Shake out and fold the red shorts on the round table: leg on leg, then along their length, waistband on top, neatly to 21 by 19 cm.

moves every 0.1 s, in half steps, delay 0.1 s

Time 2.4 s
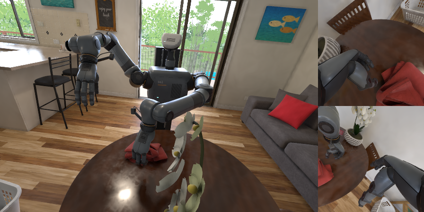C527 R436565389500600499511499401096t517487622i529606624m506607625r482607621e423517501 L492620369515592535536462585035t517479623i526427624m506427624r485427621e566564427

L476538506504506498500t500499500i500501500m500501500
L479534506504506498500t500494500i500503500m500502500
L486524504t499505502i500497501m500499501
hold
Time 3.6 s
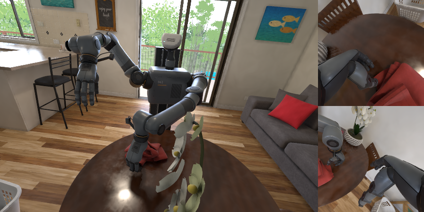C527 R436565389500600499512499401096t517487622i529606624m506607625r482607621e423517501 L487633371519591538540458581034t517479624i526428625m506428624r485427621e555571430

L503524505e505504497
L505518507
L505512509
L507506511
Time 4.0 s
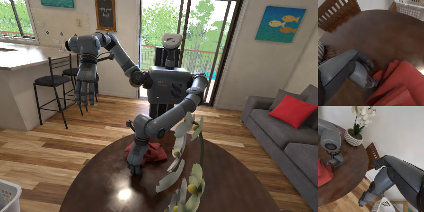C527 R436565389500600499511499401096t517487622i529606624m506607625r482607621e423517501 L488637372519591538540458582034t517479624i526428625m506428624r485427621e556571429

L505502512
L507500511
L505500512t500499500i500501500r500501500
L505500509t500496499i500502499r501506500
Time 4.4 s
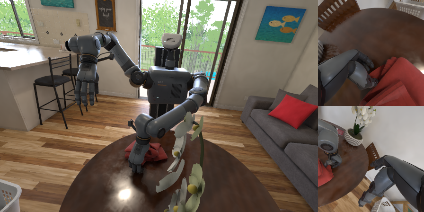C527 R436565389500600499511499401096t517487622i529606624m506607625r482607621e423517501 L489638374519591538540458582034t517479624i526428625m506428624r485427621e560571428

L504500508t501488498i499507499m500503500
L503500505t500495500i500505500m500505500
L502502504r500502500
L502502504t500500501i500503500m500505500r500503500
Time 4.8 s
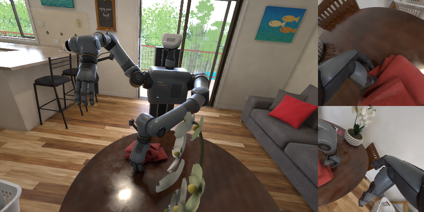C527 R436565389500600499511499401096t517487622i529606624m506607625r482607621e423517501 L490638376519591538540458582023t517472623i525433625m506432624r486433621e563570427

L502502504t500501500i500501500m500501500r500505500
L502502504t501486496i499508498m500504499r500505500
L503502505t502474491i499515496m500507498r500504500
L503502505t503470488i499518494m500509497
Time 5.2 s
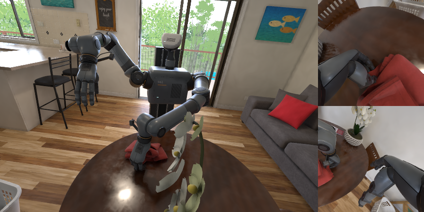C527 R436565389500600499511499401096t517487622i529606624m506607625r482607621e423517501 L490639377519591538540458582006t518461620i525441623m506437624r486438621e564570427

L503502505i499513495m500508497r500503500
L502502504t503483492i499513495m500506498r500504500
L502502504m500505499
L502502504t503483492i499514495m500505499r500503500
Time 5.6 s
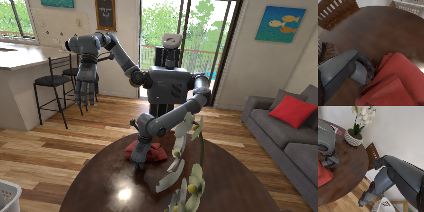C527 R436565389500600499511499401096t517487622i529606624m506607625r482607621e423517501 L491639378519591538540458582000t517454619i525442623m506442622r486442621e565570427

Li499516494m500506498r500502500
Lt504482491m500506498r500503500
Li499517494m500506498
Lt504481491i499517493m500506498
Lm500507498r500501500
Lt504480490r500501500
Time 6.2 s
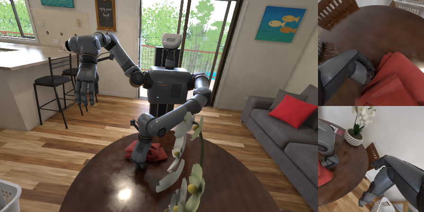C527 R436565389500600499511499401096t517487622i529606624m506607625r482607621e423517501 L491640378519591538540458582000t517454620i524443624m506444623r487446621e566570427

L500496500t504479490i499518493m500507497r500502500
L498490496m500507497
L498484493
L495482493t504478489i498519492m500508497r500501500
L496478492r500501500
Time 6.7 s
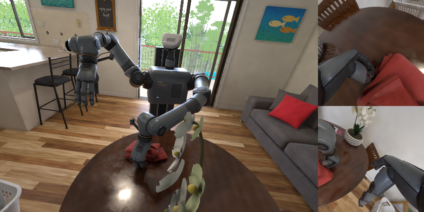C527 R436565389500600499511499401096t517487622i529606624m506607625r482607621e423517501 L491637377519591538540458582000t517454620i524443625m506444624r487448621e565569427

L496476492499500502500m500509496
L498474493496498502500i498520491r500501500
L498472496493498502500t504477488r500501500
L500472497492498504500
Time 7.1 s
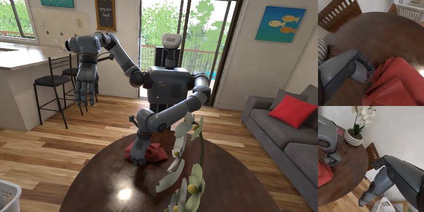C527 R436565389500600499511499401096t517487622i529606624m506607625r482607621e423517501 L490632376518592536539460583000t516454620i524443625m506444624r487449621e564567427

L500476497495496503500
L500480497495496503500
L498482499
L500486500496500502500
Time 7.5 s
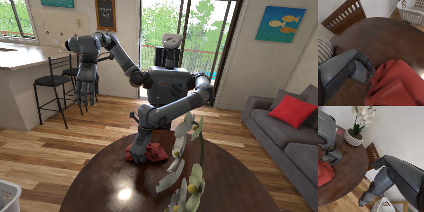C527 R436565389500600499511499401096t517487622i529606624m506607625r482607621e423517501 L489627375515594532539465585000t516454620i524443625m506444624r487449621e567563426

L500494500499500502500
hold
hold
hold
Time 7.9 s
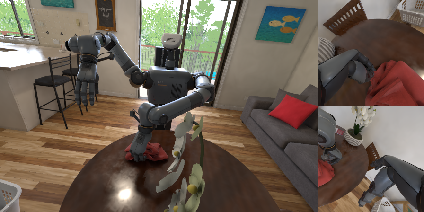C527 R436565389500600499511499401096t517487622i529606624m506607625r482607621e423517501 L489626375514594531539466586000t516454620i524443625m506444624r487449621e568563426

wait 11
L502482501497498500500
L502464504494496500500
L503452505493496502500
L505450507495496503500
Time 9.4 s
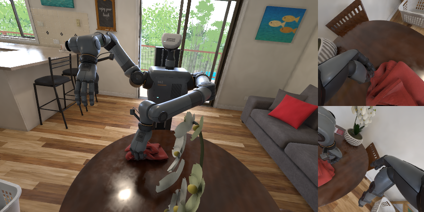C527 R436565389500600499511499401096t517487622i529606624m506607625r482607621e423517501 L489623375513595530538467587000t516454620i524443625m506444624r487449621e569560426

L508448506495496503500
L508444506492494504500
L508438506492494504500
L509434508492494504500
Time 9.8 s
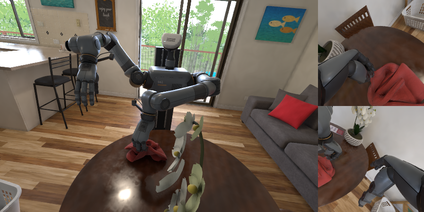C527 R436565389500600499511499401096t517487622i529606624m506607625r482607621e423517501 L491612376510596525535473590000t516454620i524443625m506444624r487449621e574553427

L511430509492494504500
L514426509490494502500
L515424510490492502500
L515422510490492502500
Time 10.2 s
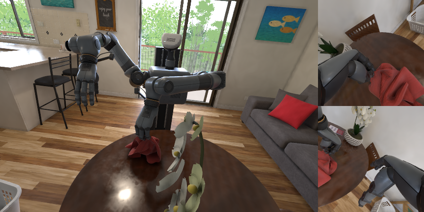C527 R436565389500600499511499401096t517487622i529606624m506607625r482607621e423517501 L493597378507598519532480593000t516454620i524443625m506444624r487449621e579545429

L517420511489492504500
L521420512487490503500
L525418513489490501500
L527416515489490501500
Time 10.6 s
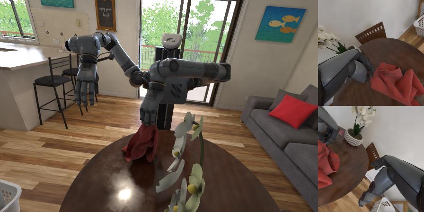C527 R436565389500600499511499401096t517487622i529606624m506607625r482607621e423517501 L496580380503599510526489596000t516454620i524443625m506444624r487449621e584536432

L528416516489488504500
L530416514489488504500
L532416514489490501500
L532416514489490501500
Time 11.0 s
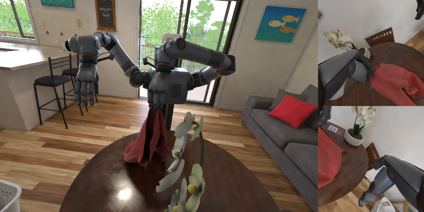C527 R436565389500600499511499401096t517487622i529606624m506607625r482607621e423517501 L503562383500600502518498598000t516454620i524443625m506444624r487449621e590527437

L534416513487490503500
L532418511487490503500
L534420510489488501500
L534422510490488499500
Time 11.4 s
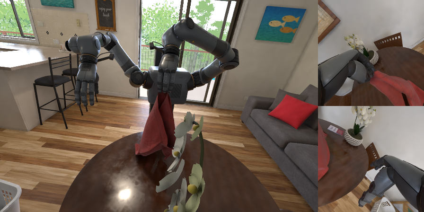C527 R436565389500600499511499401096t517487622i529606624m506607625r482607621e423517501 L510545385499600492510508599000t516454620i524443625m506444624r487449621e594520443

L532426509493490499500
L533428507493490499500
L535430508493490499500e506472531
L533432507491492498500
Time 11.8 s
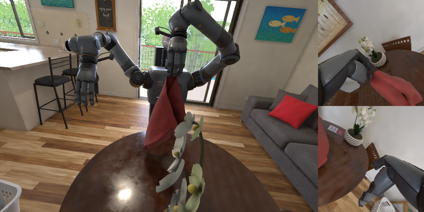C527 R436565389500600499511499401096t517487622i529606624m506607625r482607621e423517501 L517529387500599486502514599000t516453620i524443625m506444624r487449621e596515449

L533436507491492498500
L532440506493490499500
L530444507494492500500
L529448506494492500500
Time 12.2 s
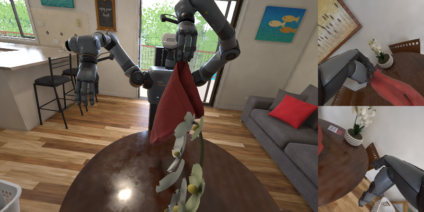C527 R436565389500600499511499401096t517487622i529606624m506607625r482607621e423517501 L525513389502598480495520598000t516453620i524443625m506444624r487449621e597509455

L527452505493492499500
L525456505493494499500
L523460504494494500500
L520466504496494499500
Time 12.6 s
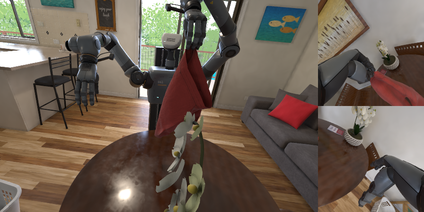C527 R436565389500600499511499401096t517487622i529606624m506607625r482607621e423517501 L530504389502597476491524597000t516453620i524443625m506444624r487449621e597507458

L514480502
hold
hold
hold
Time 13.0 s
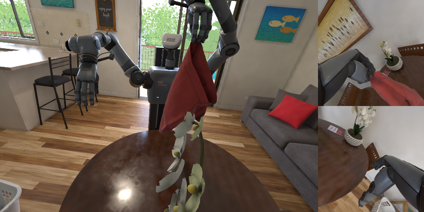C527 R436565389500600499511499401096t517487622i529606624m506607625r482607621e423517501 L533500390503597474488526596000t516453620i524443625m506444624r487449621e597506459

hold
hold
hold
hold
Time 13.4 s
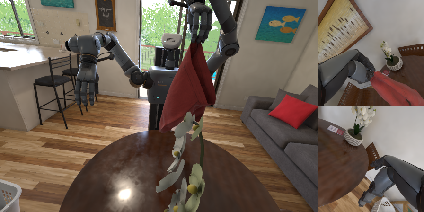C527 R436565389500600499511499401096t517487622i529606624m506607625r482607621e423517501 L533500390503597474488526596000t516453620i524443625m506444624r487449621e597506459

hold
hold
hold
hold
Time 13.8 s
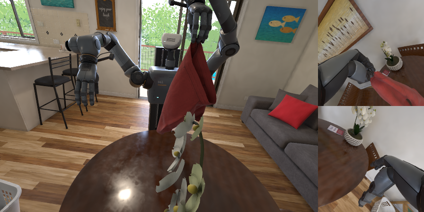C527 R436565389500600499511499401096t517487622i529606624m506607625r482607621e423517501 L533500390503597474488526596000t516453620i524443625m506444624r487449621e597506459

hold
hold
hold
hold
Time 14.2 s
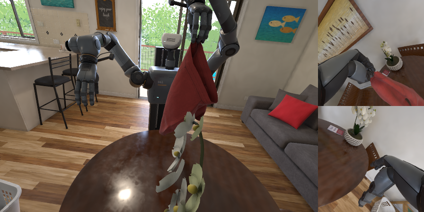C527 R436565389500600499511499401096t517487622i529606624m506607625r482607621e423517501 L533500390503597474488526596000t516453620i524443625m506444624r487449621e597506459

hold
hold
hold
hold
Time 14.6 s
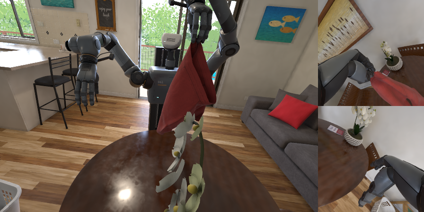C527 R436565389500600499511499401096t517487622i529606624m506607625r482607621e423517501 L533500390503597474488526596000t516453620i524443625m506444624r487449621e597506459

hold
hold
hold
hold
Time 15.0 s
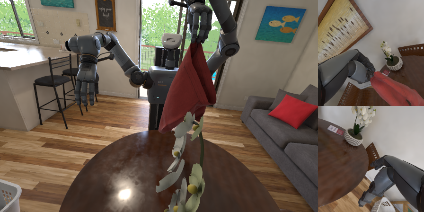C527 R436565389500600499511499401096t517487622i529606624m506607625r482607621e423517501 L533500390503597474488526596000t516453620i524443625m506444624r487449621e597506459

hold
hold
hold
hold
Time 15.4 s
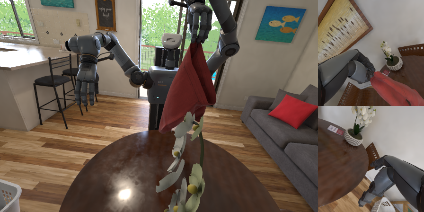C527 R436565389500600499511499401096t517487622i529606624m506607625r482607621e423517501 L533500390503597474488526596000t516453620i524443625m506444624r487449621e597506459

hold
hold
hold
hold
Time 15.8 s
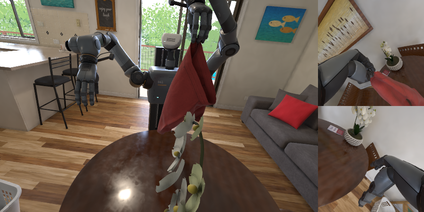C527 R436565389500600499511499401096t517487622i529606624m506607625r482607621e423517501 L533500390503597474488526596000t516453620i524443625m506444624r487449621e597506459

hold
hold
hold
hold
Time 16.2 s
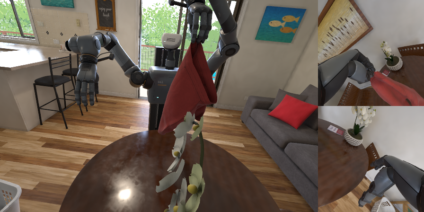C527 R436565389500600499511499401096t517487622i529606624m506607625r482607621e423517501 L533500390503597474488526596000t516453620i524443625m506444624r487449621e597506459

hold
L497498503492502504500
L496500507485502506500
L498500509481502505500
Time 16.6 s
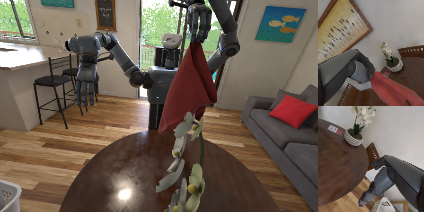C527 R436565389500600499511499401096t517487622i529606624m506607625r482607621e423517501 L532500390501595469489531594000t516453620i524443625m506444624r487449621e600506460

L497500510479504506500
L494500510476504506500
L495500509476506506500
L497502510474506507500
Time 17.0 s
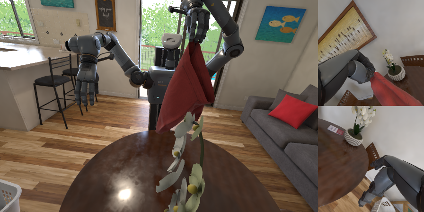C527 R436565389500600499511499401096t517487622i529606624m506607625r482607621e423517501 L531500391497589455489544589000t516453620i524443625m506444624r487449621e605507462

L495502512472508505500m500509496
L495502512472508505500
L493502512471510507500
L493502512469512506500
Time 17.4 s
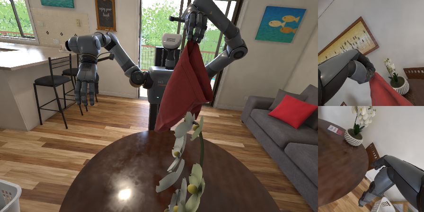C527 R436565389500600499512499401096t517487622i529606624m506607625r482607621e423517501 L530500393490578438492561579000t516453620i524444625m506444624r487449621e612509465

L493502512468514504500r500501500
L494502510469514503500
L493504512469516503500
L493504512469518503500
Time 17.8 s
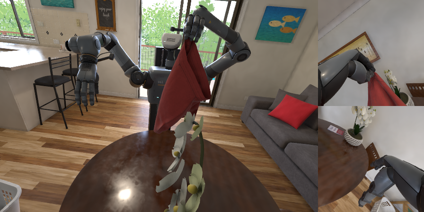C527 R436565389500600499512499401096t517487622i529606624m506607625r482607621e423517501 L528500394481561423497578563000t515453620i524444625m506444624r487450621e619513468

L493504512469520500500
L494504510469522497500
L494504510469524497500
L494504510471524497500e530524517
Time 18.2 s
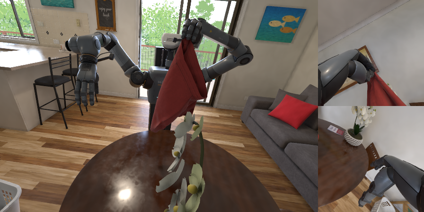C527 R436565389500600499511499401096t517487622i529606624m506607625r482607621e423517501 L526500396469542415506590542000t515453620i524444624m506444624r487450621e627517471

L494504510473526495500e528524516
L492502509471528494500e527526512
L492502509472528493500
L494504508475528489500
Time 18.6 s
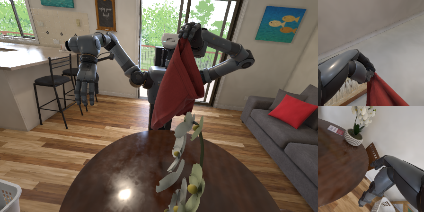C527 R436564389500600499511499401096t517487622i529606624m506607625r482607621e423517501 L524500399454525415516597520000t515453620i524444624m506444624r487450621e633523474

L494502508476530488500e524536496
L492502509479532485500e522544487
L494500508482532485500e519550477
L495500506483530483500e513548472
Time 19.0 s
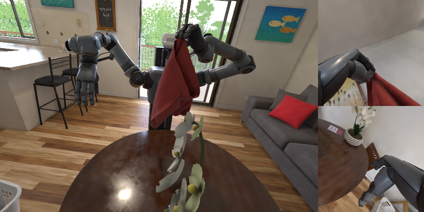C527 R436565389500600499511499401096t517487622i529606624m506607625r482607621e423517501 L521501401438518424528596499000t515453620i524445624m506444624r487450621e637530473

L495500506484530484500e506538474
L495498506486532483500e500518482
L492496506488532480500e493496489
L491496505491530479500e487478494
